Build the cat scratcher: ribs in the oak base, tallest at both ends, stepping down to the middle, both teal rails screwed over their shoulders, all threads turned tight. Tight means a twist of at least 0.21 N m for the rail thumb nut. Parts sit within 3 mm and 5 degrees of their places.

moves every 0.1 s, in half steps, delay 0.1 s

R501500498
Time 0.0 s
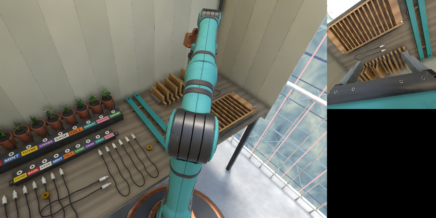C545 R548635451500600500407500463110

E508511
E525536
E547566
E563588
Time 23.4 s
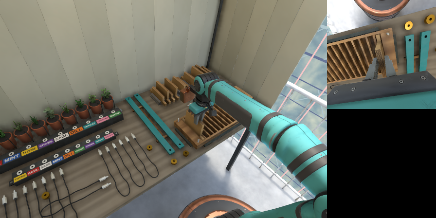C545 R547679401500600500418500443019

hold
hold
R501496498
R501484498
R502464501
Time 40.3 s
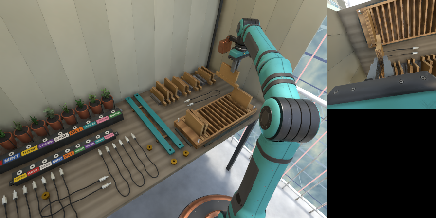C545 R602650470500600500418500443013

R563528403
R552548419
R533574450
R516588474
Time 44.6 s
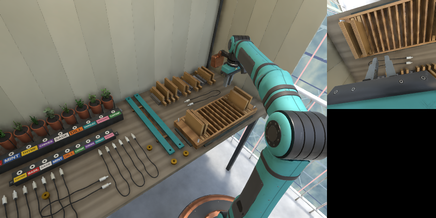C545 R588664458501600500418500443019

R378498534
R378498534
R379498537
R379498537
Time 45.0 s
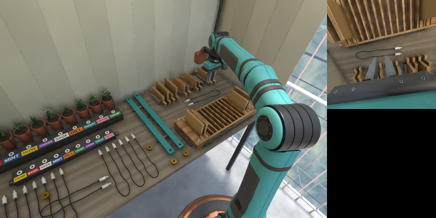C545 R569663464501600500418500443019

R379498537
R379498537
R380504536
R383512535
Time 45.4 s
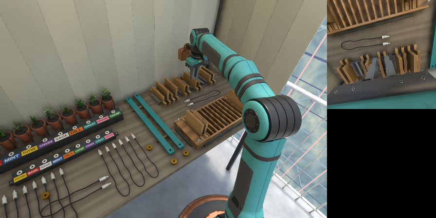C545 R547663471501600500418500443019

R391526531
R404544528
R433564519
R464580509
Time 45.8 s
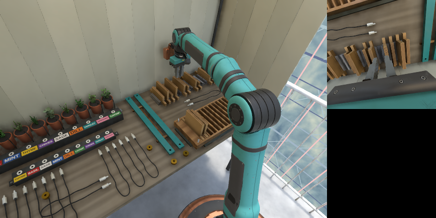C545 R524666478501600500418500443019

R488584504
R498574499
R501556498
R501536498
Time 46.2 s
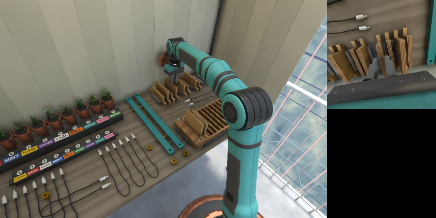C545 R519681480500600500418500443019

R501518498
hold
hold
hold
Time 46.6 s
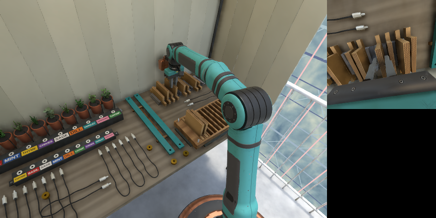C545 R519686480500600500418500443019

hold
hold
R500500500500500500492
hold
R501500498500500500497
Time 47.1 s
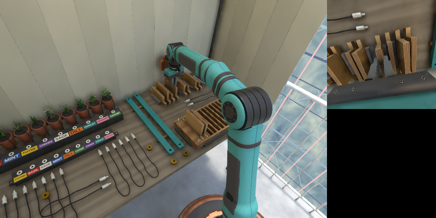C545 R519685480500600500418500443014

hold
R501494498502500501497
R501480498502500501497
R501456498
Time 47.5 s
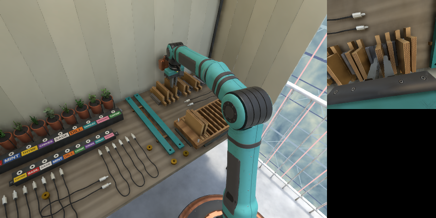C545 R519685480500600500418500443013

R500428497
R508412496
R521412490
R548426480
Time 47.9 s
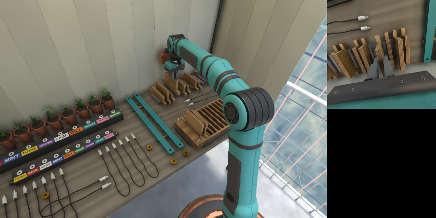C545 R519672479500600500418500443013

R578448469
R604468460
R617484455
R618496453
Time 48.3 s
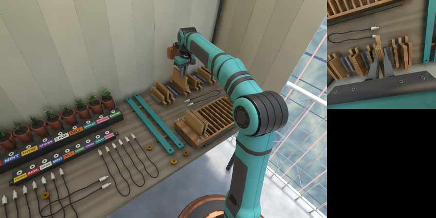C545 R534663474499600500418500443013

R619504452
R618508453
R620506454
R618506453500500497500
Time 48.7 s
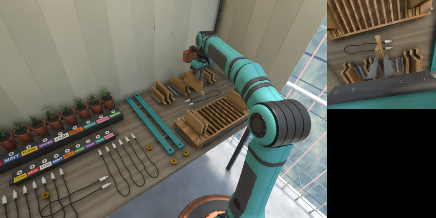C545 R555664466499600500418500443013

R618506453
R619506452
R620508454
R620508454
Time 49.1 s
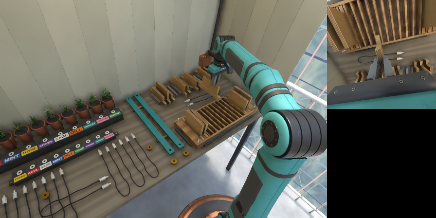C545 R577665458500600500418500443013

R618512453
R615518454
R609528456
R591538464
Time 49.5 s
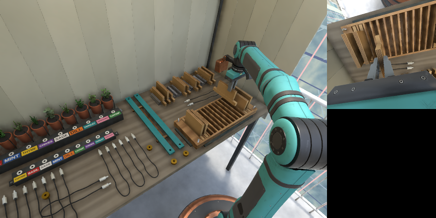C545 R598668450500600500418500443013

R567546474
R541548483
R521540490
R506524495
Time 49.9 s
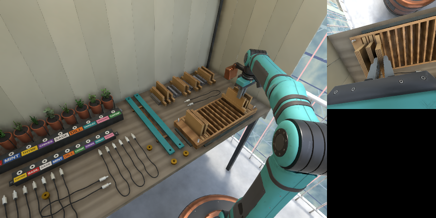C545 R610675445500600500418500443013

hold
R498504499
hold
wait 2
R500508497
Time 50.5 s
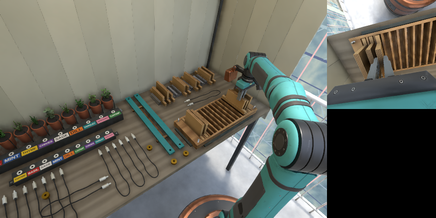C545 R610678445500600500418500443013

R498518499
R498528499
R498532499
R500530497
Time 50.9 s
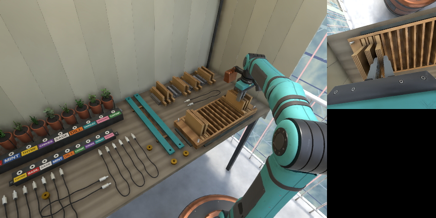C545 R610680445500600500418500443013

R500524497
R500514497
hold
hold
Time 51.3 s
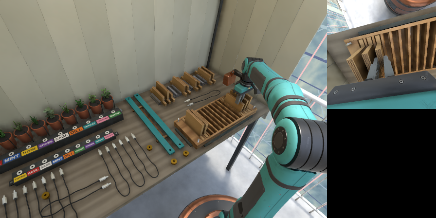C545 R610685445500600500418500443014

R500500497
R500500497500500500497
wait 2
R501500498500500500506
R501502498
hold
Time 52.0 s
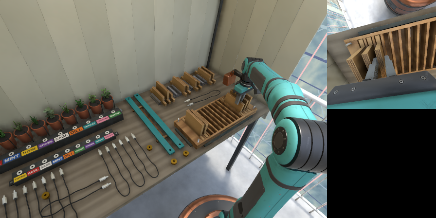C545 R610685445501600500418500443019

hold
hold
hold
R498494499
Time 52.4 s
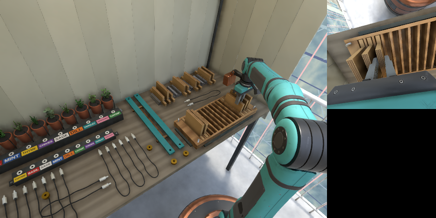C545 R610685445500600500418500443019

R498482499
R498460499
R496434499
R479420502
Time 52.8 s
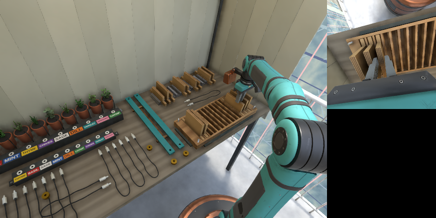C545 R610680445501600500418500443019

R447420509
R414436518
R390456525
R377474529
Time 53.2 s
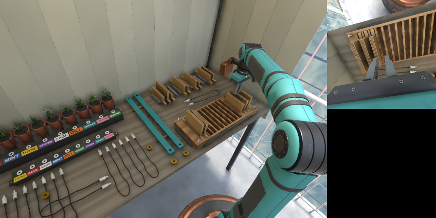C545 R599667448501600500418501443019

R372486530
R369492530
R369496530
R369496530500500503500
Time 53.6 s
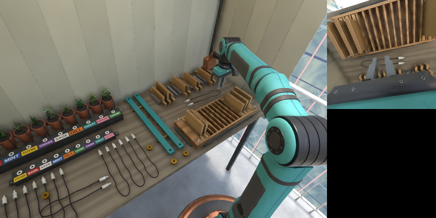C545 R576664453501600500418501443019

R369496530
R369496530
R367496529
R370496529
